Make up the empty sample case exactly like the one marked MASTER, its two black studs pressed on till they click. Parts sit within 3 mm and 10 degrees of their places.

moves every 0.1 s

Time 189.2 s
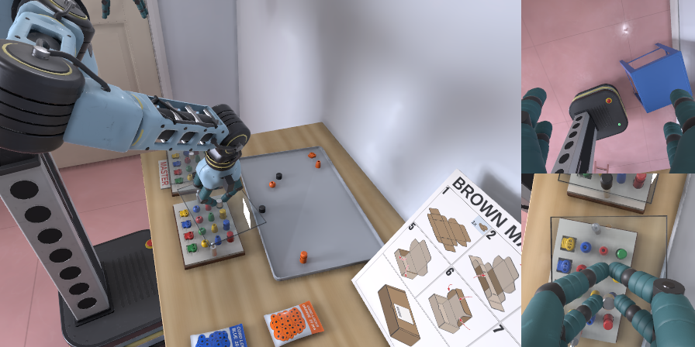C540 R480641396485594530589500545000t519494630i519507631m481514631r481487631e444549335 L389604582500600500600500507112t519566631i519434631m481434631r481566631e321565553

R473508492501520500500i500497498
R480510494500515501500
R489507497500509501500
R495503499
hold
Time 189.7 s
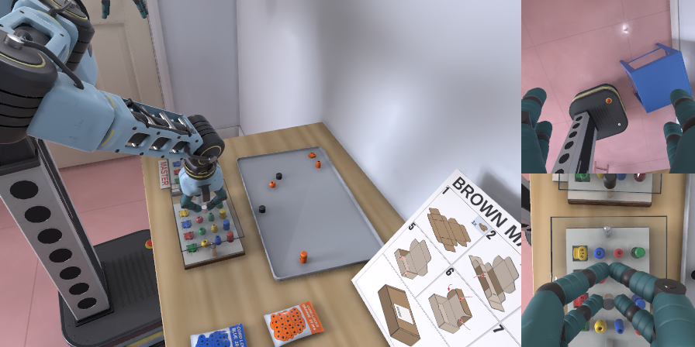C540 R474644394490594532596500530000t519494630i519508630m481514631r481487631e438544334 L389604582500600500600500507112t519566631i519434631m481434631r481566631e321565553

hold
hold
R499501499i500496499
R499503499500499499500
R499505499
R499507499
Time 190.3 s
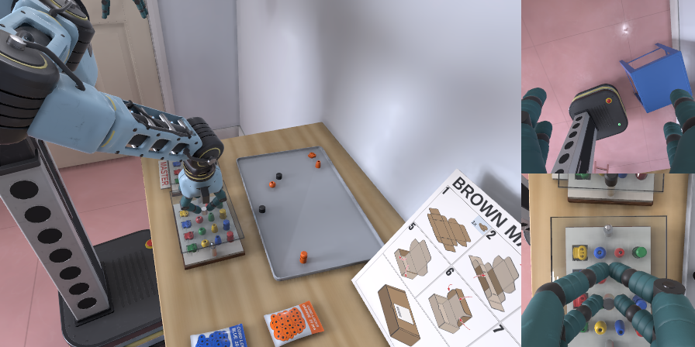C540 R474645394490594532595500530000t519494630i519507631m481514631r481487631e438545334 L389604582500600500600500507112t519566631i519434631m481434631r481566631e321565553

R499507500
R499508500
R500508500i500497499
R500508499
hold
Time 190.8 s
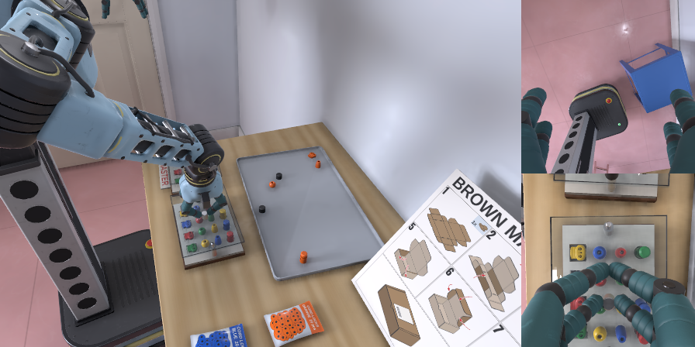C540 R474649394490594532595500530000t519494630i519508631m481514631r481487631e440546334 L389604582500600500600500507112t519566631i519434631m481434631r481566631e321565553

Ri500497498
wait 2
Rt500501500i500497499m500495498r500505498
Rt500496500i500502500m500498499r500501499
Rt500491501i500507501m500502500r500497500
Rt500489501i500509501m500503500r500496500
